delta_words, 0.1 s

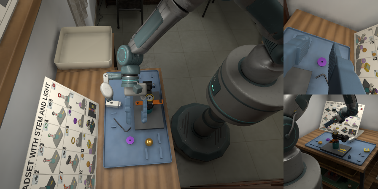R -22 630 226, 2 58 -82, -99 -7 -8, 41. Camera 801, 3 88 48, 100 -3 0

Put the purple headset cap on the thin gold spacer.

R left 14 down 46 near 26 tipnear 1 ccw 1
